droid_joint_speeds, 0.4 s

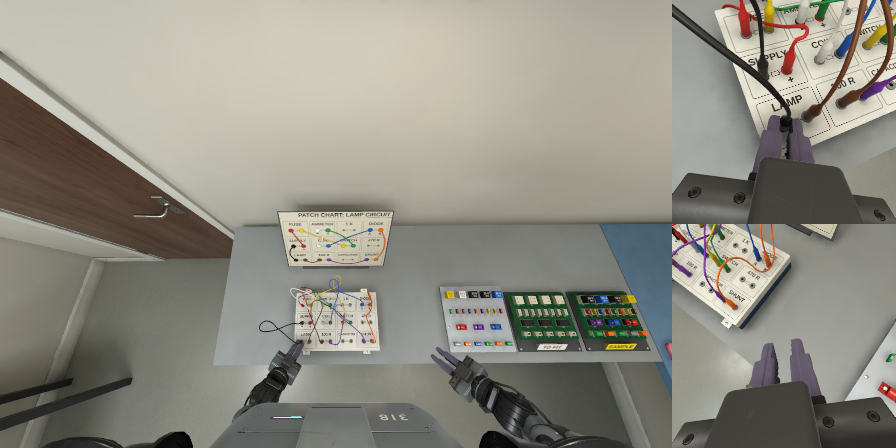R joints -50 80 -50 115 32 5 27, 84 -324 205, 45 46 -77, 71 -70 0, 17. L joints -51 13 -18 90 -1 4 -10, 96 140 65, 59 -34 -73, -50 -87 0, 10. Torso joints 729. Base. Head 0 69. Camera 216 0 1017, 36 0 -93, 0 -100 0

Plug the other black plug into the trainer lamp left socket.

[0.00, 0.00, 0.00, 0.00, 0.00, 0.00, 0.00, 0.82, -0.02, 0.01, 0.00, 0.07, 0.00, -0.04, 0.00, 0.79, -0.001, 0.000, 0.000, 0.000, 0.00, 0.00]
